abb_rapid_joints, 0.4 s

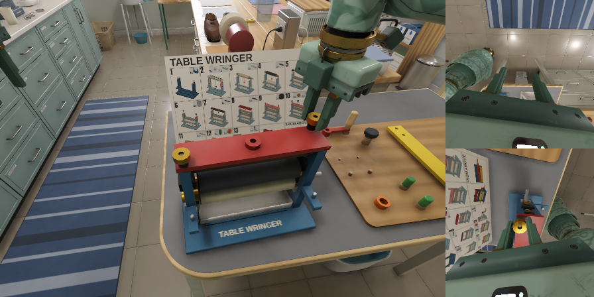R joints 120 28 -96 91 -111 115 78, 520 -124 252, 0 0 -100, -80 -60 0, 26. L joints 140 64 -117 83 -120 127 -116, 496 463 287, 0 1 -100, 100 5 0, 54. Torso joints 262. Base. Head 7 45. Camera 178 9 499, 70 8 -71, 12 -99 0
T_ROB_R: MoveAbsJ [120.3,28.3,-95.5,90.8,-111.1,114.7,77.7], vmax, fine, tool0;
T_ROB_R: g_MoveTo 25.6;
T_ROB_L: MoveAbsJ [140.4,64.2,-117.0,82.7,-120.5,127.0,-116.4], vmax, fine, tool0;
T_ROB_L: g_MoveTo 53.7;
Set_torso [262.3];
Set_base [0.0,0.0,0.0];
Set_head [6.7,45.3];

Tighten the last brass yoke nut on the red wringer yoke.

T_ROB_R: MoveAbsJ [117.0,28.3,-91.0,90.3,-116.0,118.6,125.1], vmax, fine, tool0;
T_ROB_R: g_MoveTo 23.1;
T_ROB_L: MoveAbsJ [140.2,64.1,-117.0,82.4,-120.4,126.8,-116.5], vmax, fine, tool0;
Set_head [6.8,45.3];
